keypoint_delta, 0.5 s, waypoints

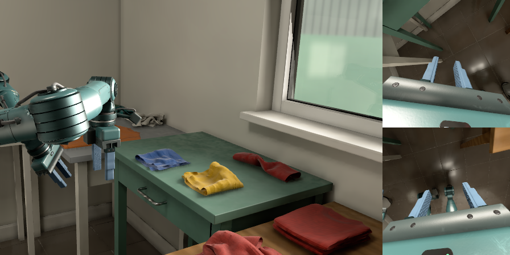R -210 362 977, 0 100 0, 56 0 -83, 70. L -391 494 1234, 42 84 33, -9 40 -91, 35. Base. Camera 1291, 1 24 97, 100 -4 0

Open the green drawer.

R500500500 L593554481542457563563414523 B500500500
